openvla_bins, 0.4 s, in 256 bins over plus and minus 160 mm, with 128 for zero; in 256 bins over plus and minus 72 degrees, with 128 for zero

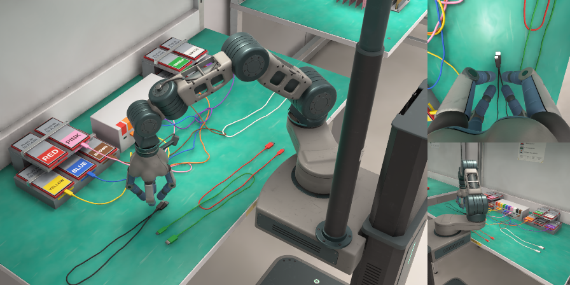R -167 141 1581, 1 77 64, 4 64 -77, 24, tips 0 -22 158, 22 0 157, 0 21 158, -21 0 157. Base. Camera 1201, 0 -77 -64

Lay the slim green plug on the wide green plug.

135 132 125 128 169 163 40 128 128 128 128 128 128 128 128 128 128 128 128 128 128 128
